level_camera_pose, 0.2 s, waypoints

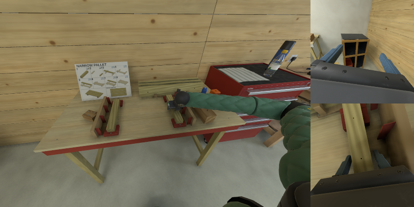R 138 532 595, -8 83 55, 99 0 15, 66. L -847 73 -168, -96 7 27, 28 10 96, 110. Base. Head -9 39. Camera 553, 0 63 77, 100 0 0
R534633399492583555599500515066 L288518208404507527528510596110 B500500500 E500500

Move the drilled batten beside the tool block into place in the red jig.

hold
